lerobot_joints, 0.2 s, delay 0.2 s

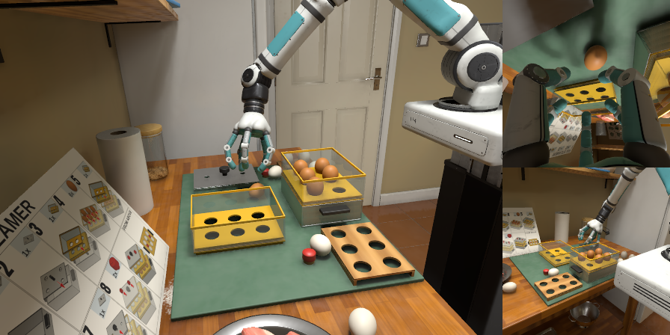R joints 21 40 98 41 48 -154, 632 -85 113, 20 45 -87, -28 88 39, 74, tips 0 -52 147, 42 -14 147, 24 34 147, -24 34 147, -42 -13 147. Torso joints 773. Base. Camera 751 756 459, -14 -91 -38, -99 16 -4
{"j1.pos": 20.8, "j2.pos": 39.8, "j3.pos": 97.9, "j4.pos": 40.9, "j5.pos": 48.5, "j6.pos": -154.3, "grip.pos": 47, "thumb_x.pos": 0.0, "thumb_y.pos": -51.7, "thumb_z.pos": 146.7, "index_x.pos": 41.8, "index_y.pos": -13.7, "index_z.pos": 147.2, "middle_x.pos": 24.4, "middle_y.pos": 33.7, "middle_z.pos": 146.9, "ring_x.pos": -24.4, "ring_y.pos": 33.8, "ring_z.pos": 146.7, "little_x.pos": -41.7, "little_y.pos": -13.5, "little_z.pos": 147.1, "t1.pos": 773.0, "forward.pos": 0.0, "left.pos": 0.0, "turn_left.pos": 0.0}

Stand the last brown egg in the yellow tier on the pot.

{"j1.pos": 20.3, "j2.pos": 39.6, "j3.pos": 97.7, "j4.pos": 37.0, "j5.pos": 48.3, "j6.pos": -152.6, "grip.pos": 37, "thumb_x.pos": 0.0, "thumb_y.pos": -41.1, "thumb_z.pos": 145.8, "index_x.pos": 30.4, "index_y.pos": -9.9, "index_z.pos": 145.2, "middle_x.pos": 18.6, "middle_y.pos": 25.5, "middle_z.pos": 144.9, "ring_x.pos": -18.6, "ring_y.pos": 25.5, "ring_z.pos": 144.7, "little_x.pos": -30.4, "little_y.pos": -9.6, "little_z.pos": 145.1, "t1.pos": 773.0, "forward.pos": -0.2, "left.pos": -0.3, "turn_left.pos": 0.0}
